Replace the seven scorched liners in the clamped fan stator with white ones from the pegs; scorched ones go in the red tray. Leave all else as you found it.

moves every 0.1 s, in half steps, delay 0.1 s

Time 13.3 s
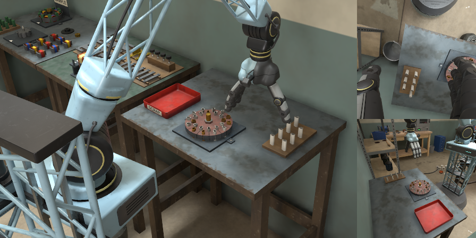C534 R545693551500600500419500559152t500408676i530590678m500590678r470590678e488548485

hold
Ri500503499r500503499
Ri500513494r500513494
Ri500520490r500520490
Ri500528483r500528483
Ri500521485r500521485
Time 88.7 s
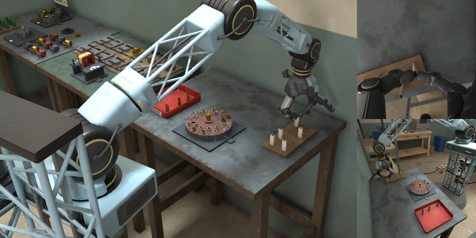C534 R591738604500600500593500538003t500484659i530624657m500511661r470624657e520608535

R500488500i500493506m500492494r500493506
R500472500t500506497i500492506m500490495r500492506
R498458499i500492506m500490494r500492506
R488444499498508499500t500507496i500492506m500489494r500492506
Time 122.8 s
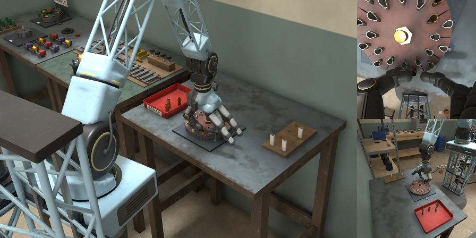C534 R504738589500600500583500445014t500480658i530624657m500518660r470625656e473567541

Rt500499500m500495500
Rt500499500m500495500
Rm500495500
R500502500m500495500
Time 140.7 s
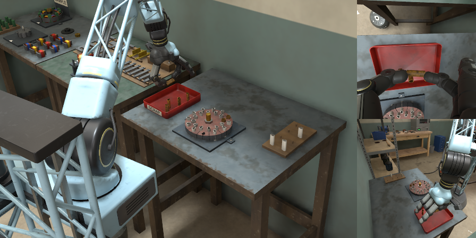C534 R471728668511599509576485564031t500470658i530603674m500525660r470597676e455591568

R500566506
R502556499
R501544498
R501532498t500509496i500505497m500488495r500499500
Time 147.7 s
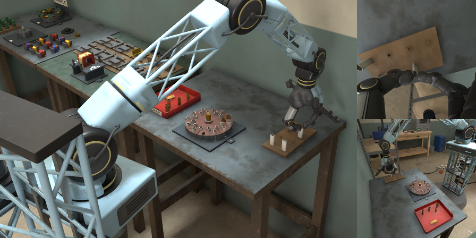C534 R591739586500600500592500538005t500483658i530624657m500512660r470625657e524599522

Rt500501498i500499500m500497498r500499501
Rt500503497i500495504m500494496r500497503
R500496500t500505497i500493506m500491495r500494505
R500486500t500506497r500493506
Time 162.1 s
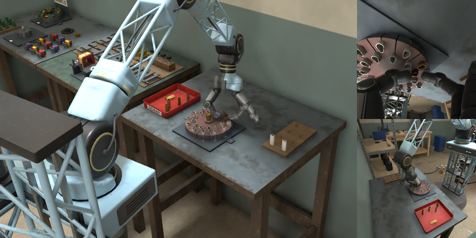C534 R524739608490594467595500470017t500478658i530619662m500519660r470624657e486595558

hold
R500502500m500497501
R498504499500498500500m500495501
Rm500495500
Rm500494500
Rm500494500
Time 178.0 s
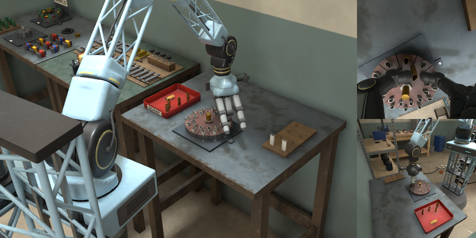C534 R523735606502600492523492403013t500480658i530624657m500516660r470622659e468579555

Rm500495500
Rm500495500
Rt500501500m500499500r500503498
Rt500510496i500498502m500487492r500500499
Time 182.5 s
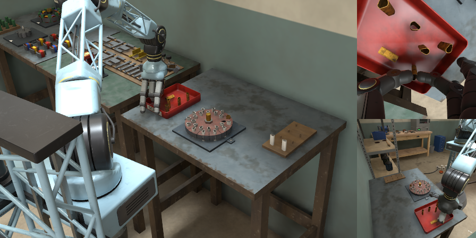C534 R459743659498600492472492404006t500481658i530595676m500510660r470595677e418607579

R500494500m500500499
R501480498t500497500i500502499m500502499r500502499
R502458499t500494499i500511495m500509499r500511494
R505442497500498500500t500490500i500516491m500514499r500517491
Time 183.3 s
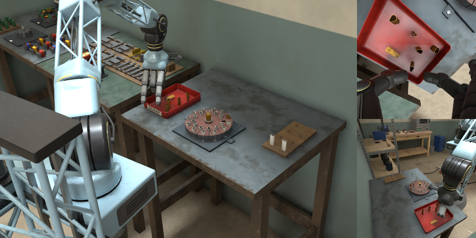C534 R462729656499600492480492402030t500471658i530617663m500524660r470615665e420596574

R597496426502442501500i500503497r500506495
R600498423502440501500i500502498
R600498423502438501500i500503497
R602498422502438501500
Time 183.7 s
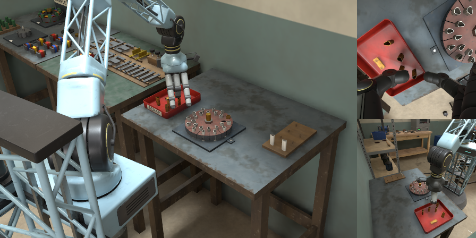C534 R482728641501600494520494402027t500474657i530621660m500525660r470624658e433586568

R604500422500438500500i500505496
R602500422500440500500
R602498424502440501500i500504496
R602498422501438502500i500501499
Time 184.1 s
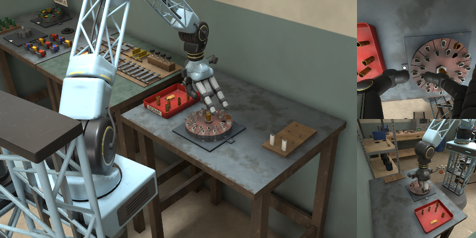C534 R504728624503600496562495422027t500474658i530624658m500525660r470624657e450578560

R602498424501438502500
R599500425501442502500
R597498426502442501500
R597500425500442500500
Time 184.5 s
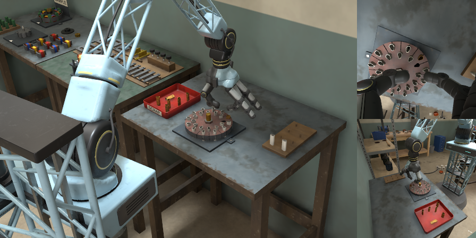C534 R525728607502600499591497458027t500474658i530625657m500525660r470624657e470574549

R597500426499442502500
R599500427499442502500
R597500426499442502500e587506432
R592502429499444502500e583510433
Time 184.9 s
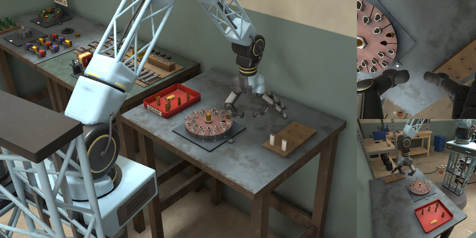C534 R546728591502600500600498501027t500474658i530625657m500525660r470624657e488573537

R578510442499456502500e567514451
R554520460499468502500e548520471
R529522479500482500500
R511516493
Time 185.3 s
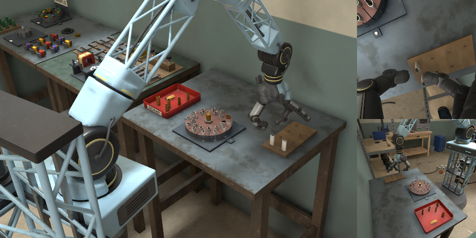C534 R562730578500600500594500534027t500474658i530625657m500525660r470624657e503576526

R501508498
R498504499500500500500
R500500500
hold
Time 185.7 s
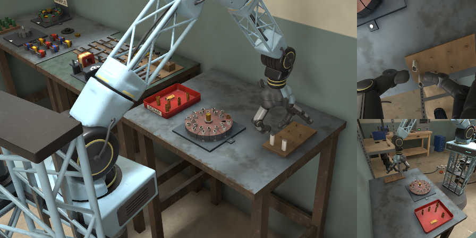C534 R564732577500600500593500537027t500474658i530625657m500525660r470624657e505578525

Rm500499500
R500506500t500504500m500496500
R500516500m500495500
R500524500t500504500m500495500
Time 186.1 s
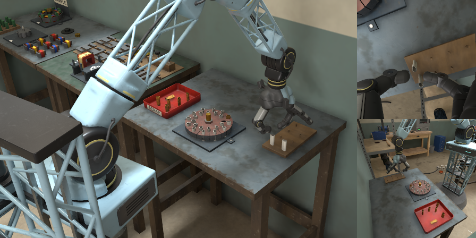C534 R564733577500600500593500537024t500475658i530625657m500522660r470624657e505578525

R500524500t500503500m500495500
R501520498t500503500m500495500
R501514498t500503500m500495500
R500508500t500504500m500495500
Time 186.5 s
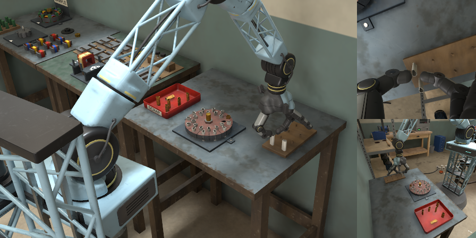C534 R564738577500600500593500537014t500479658i530625657m500516660r470624657e507581527

Rt500504500m500495500
Rt500504500m500495500
Rt500504500m500495500
Rt500504500m500495500
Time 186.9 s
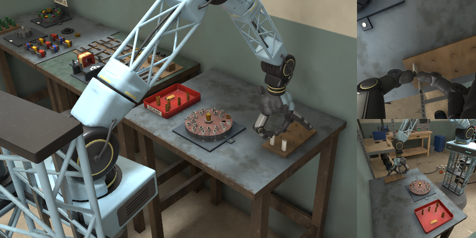C534 R564739577500600500593500537005t500483658i530625657m500511660r470624657e507581527

Rt500502498i500498501m500496497r500499501
R500496500i500495504m500495496r500495504
R500488500t500503497i500493506m500494495r500493506
R500472500t500506497i500494505m500492496r500492506
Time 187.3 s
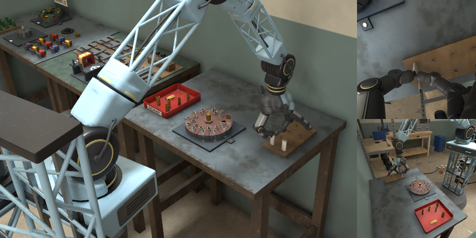C534 R564738577500600500593500537004t500483658i530622659m500510660r470622660e507581527

R498458499500498500500i500492506r500492506
R489448507498492499500i500492506m500491496r500492506
R475444520497484497500t500507497i500492505m500490495r500492505
R446460540495470496500t500507496i500492505m500489494r500493505
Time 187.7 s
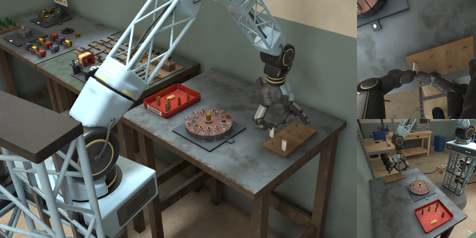C534 R563728578500600499591500541004t500483659i530613666m500510661r470612667e504576525

R422480560492454493500i500492505m500488493r500494504
R403496574488444490500t500508495i500493504r500493504
R393500581489438488500t500509495i500494504m500487492r500496502
R391500580491438489500i500494503m500486492r500496502
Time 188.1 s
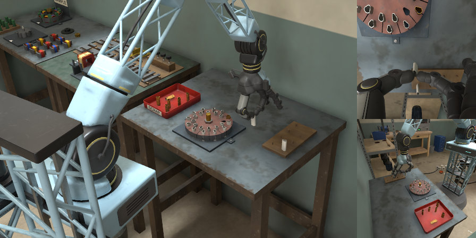C534 R545724592507600494571499570003t500483659i530603672m500510661r470604672e493572531

R396500578491440487500t500510494i500495503m500485491r500495502
R414502564495452488500i500495502r500494503
R436506546496464493500
R466516523499480496500i500497501r500496502
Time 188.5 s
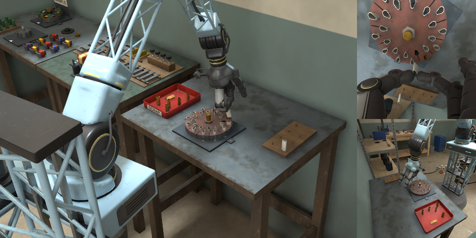C534 R525725607518598494538498593003t500483659i530597675m500510661r470598675e478570541

R489526509501492498500
R498526501
R500518500
R500510500
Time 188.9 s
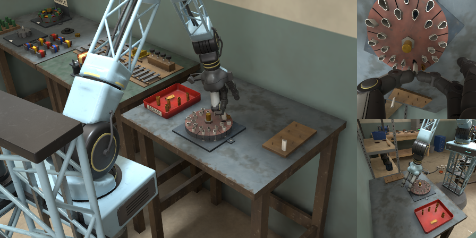C534 R522730609520598495532498595003t500483659i530595676m500510661r470595676e475573545

hold
hold
hold
R501502496502498499500
R500504492
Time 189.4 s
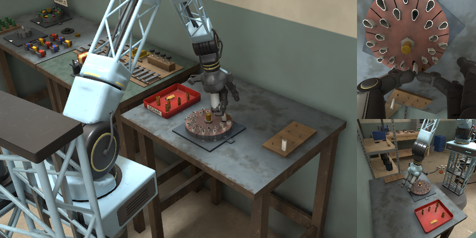C534 R522730609520598495532498595003t500483659i530595676m500510661r470595676e475573546

R500504494502498499500
R499504498
R496504499
R496502501
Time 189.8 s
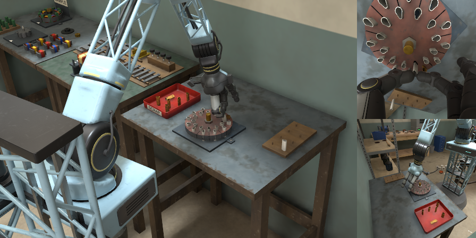C534 R522731608521598497530496595003t500483659i530595676m500510661r470595676e475573546

R495500503499500502500
R498500501501500504500
R501500498502500509500
R504500495500500513500
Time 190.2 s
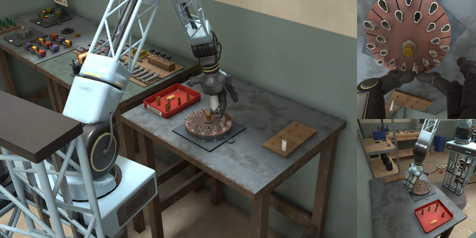C534 R521732609519598497530497595003t500483659i530595676m500510661r470595676e476573546

R507500498500502515500
R508502502500500515500
R506502502500500515500e550512477
R507502498502500515500
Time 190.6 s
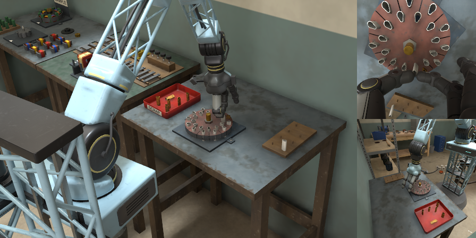C534 R522732608510599497531500595003t500483659i530595676m500510661r470595676e484575542

R509504498502500513500
R506506500501500511500
hold
hold
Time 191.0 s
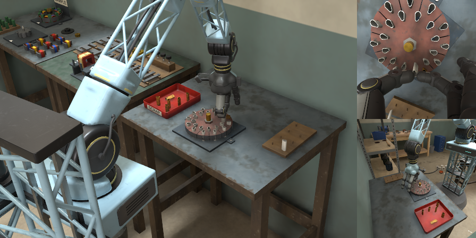C534 R523732608501600498531502595003t500483659i530595676m500510660r470595676e493577538

R500504500
hold
Rt500507495m500489494
R500502500t500503498m500496498
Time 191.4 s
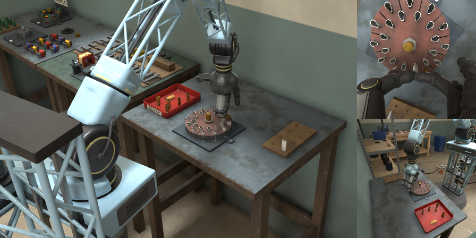C534 R523733608500600498531502595003t500483659i530595676m500510661r470595676e494578538

R500500500t500499500m500501500
R500492500
R500486500500498500500t500499500
R498486499502488501500t500498500i500504498m500503500r500504498
R498490499502480501500t500495500i500515492m500507500r500516492
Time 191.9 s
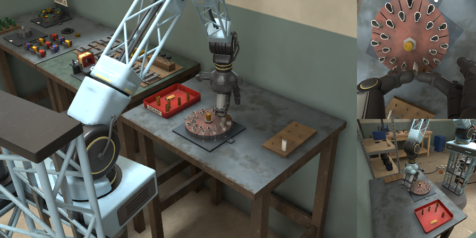C534 R523731608500600498530502595005t500483659i530595676m500511661r470595676e493577537

R498494501502476501500t500497500i500520488r500520489
R497498503502478501500t500499500i500519488m500504500r500519487
R499500502502486501500t500501499i500515489r500513489
Rr500509492
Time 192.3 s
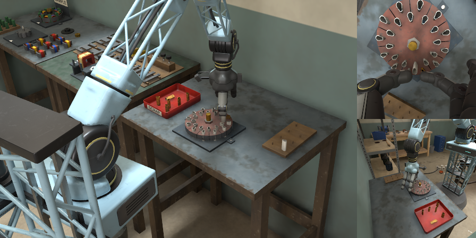C534 R523730609500600500514500599014t500479659i530614665m500517661r470615665e495576535

Ri500506495r500510492
hold
Rt500502500m500498499r500505495
R501504498t500505500i500501499m500494499
